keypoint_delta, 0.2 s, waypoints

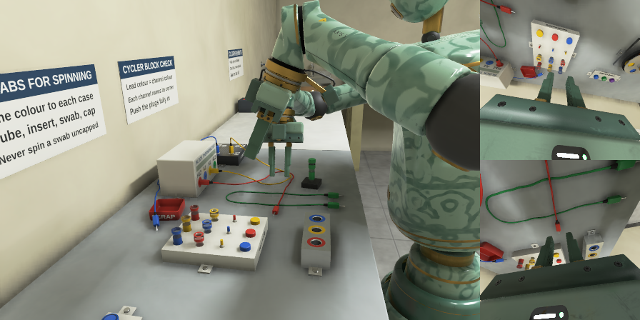R 83 303 789, -7 94 -32, 98 0 -20, 25. L 15 175 577, -39 92 8, -23 -1 -97, 25. Base. Camera 397, -2 32 95, 100 5 0

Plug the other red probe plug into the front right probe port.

R490523471498500501498501500 L499500500502500505500500496 B500500500
